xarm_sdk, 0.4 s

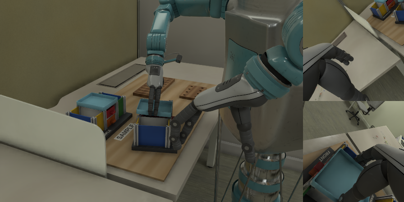R 358 -136 872, 4 1 -100, 22 98 2, 96, tips 14 -9 124, 21 104 125, 4 102 125. L 329 362 1021, 0 0 -100, -87 50 0, 96, tips 15 12 123, 21 -106 124, 4 -106 125. Base. Camera 482 743 1278, -11 -91 -40, -99 12 2
right.set_servo_cartesian([358.3, -136.3, 871.9, 179.1, 1.9, 167.4])
right.set_gripper_position(850)
right.move_thumb(14.4, -8.9, 124.0)
right.move_index(21.4, 104.0, 124.8)
right.move_middle(4.2, 102.4, 125.4)
left.set_servo_cartesian([328.8, 361.8, 1021.3, 179.7, -0.1, -120.1])
left.set_gripper_position(850)
left.move_thumb(15.2, 12.0, 123.1)
left.move_index(21.2, -105.7, 124.2)
left.move_middle(4.1, -106.2, 125.3)
base.move(0.0, 0.0, 0.0)

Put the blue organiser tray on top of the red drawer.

right.set_servo_cartesian([358.0, -136.1, 862.9, 179.1, 1.9, 167.3])
right.set_gripper_position(728)
right.move_thumb(15.0, 5.1, 126.8)
right.move_index(21.2, 97.0, 127.4)
right.move_middle(4.2, 95.2, 126.0)
left.set_servo_cartesian([328.7, 361.8, 1021.5, 179.7, -0.1, -120.1])
base.move(-0.1, 0.0, 0.0)
